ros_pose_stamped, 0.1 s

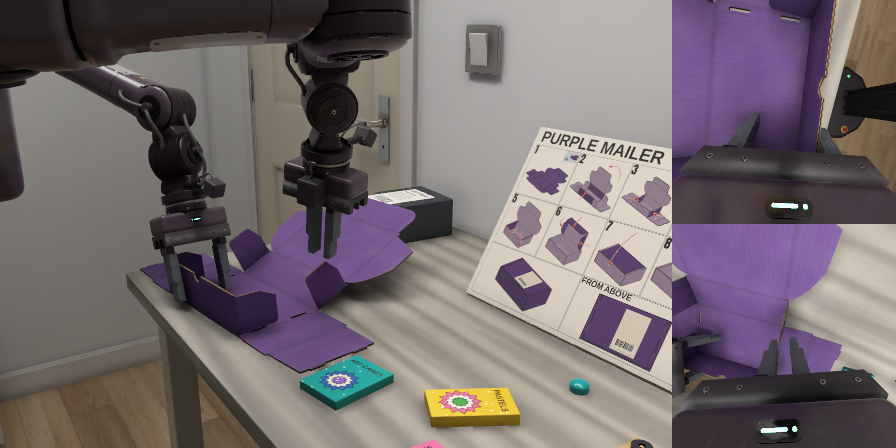R 510 -113 947, 5 16 -99, 26 -95 -14, 16. L 411 60 859, -6 -34 -94, -100 3 5, 69. Base. Camera -92 -834 1269, 63 72 -30, 75 -66 -2
right_pose: {position: {x: 0.5095, y: -0.1134, z: 0.9469}, orientation: {x: -0.988, y: -0.130, z: -0.033, w: 0.076}}
right_gripper: {position: 0.0161}
left_pose: {position: {x: 0.4108, y: 0.0604, z: 0.8591}, orientation: {x: 0.688, y: -0.704, z: 0.102, w: 0.144}}
left_gripper: {position: 0.0689}
base: {forward: 0.0000, left: 0.0000, turn_left: 0.000}

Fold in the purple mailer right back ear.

right_pose: {position: {x: 0.5237, y: -0.1084, z: 0.9393}, orientation: {x: -0.997, y: -0.048, z: 0.041, w: 0.039}}
right_gripper: {position: 0.0360}
left_pose: {position: {x: 0.4104, y: 0.0607, z: 0.8486}, orientation: {x: 0.689, y: -0.702, z: 0.091, w: 0.153}}
left_gripper: {position: 0.0699}
base: {forward: 0.0000, left: 0.0001, turn_left: 0.000}
